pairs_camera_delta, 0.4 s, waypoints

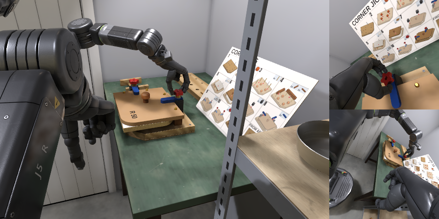R -144 73 431, 0 88 47, 3 -47 88, 35, tips 15 12 124, 15 81 125, 6 43 75, -10 40 67, -21 39 59. L 48 -75 923, 0 88 48, -89 22 -41, 34, tips 20 -24 124, 24 -75 125, 5 -71 125, -10 -42 56, -22 -41 51. Base. Camera 492, 1 -88 -47

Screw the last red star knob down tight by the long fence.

R: position x=+0 y=+0 z=+0 rotation rx=-0.1 ry=+0.0 rz=+0.0 grip=-1 thumb thumb_x=+0 thumb_y=+0 thumb_z=+0 middle middle_x=+0 middle_y=+0 middle_z=+0 ring ring_x=+0 ring_y=+0 ring_z=+0 little little_x=+1 little_y=-1 little_z=+0 | L: position x=-18 y=-53 z=-36 grip=+18 thumb thumb_x=-4 thumb_y=+11 thumb_z=+0 index index_x=-1 index_y=-5 index_z=+1 middle middle_x=+2 middle_y=-9 middle_z=+0 ring ring_x=+0 ring_y=+2 ring_z=+9 little little_x=+0 little_y=+2 little_z=+7 | base forward=+0 left=+0 turn_left=+0.0
